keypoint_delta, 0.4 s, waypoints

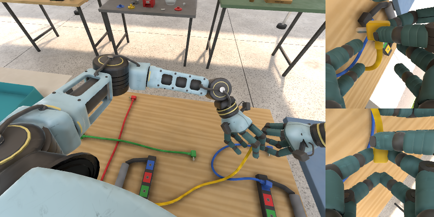R 323 448 217, -51 81 30, -54 -57 62, 10, tips 19 -12 129, 19 14 131, -19 4 129, -19 -4 129. L 275 448 187, 52 62 -58, 40 -78 -48, 41, tips 18 29 131, 19 -29 131, -19 -29 131, -19 29 131. Base. Camera 588, 0 79 62, 100 0 0

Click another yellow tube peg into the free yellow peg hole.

R500501493497496505509508494t500536473i500449447m500456448r500544448 L475471527497506505499499500t500500500i500500500m500501500r500500500 B500500500
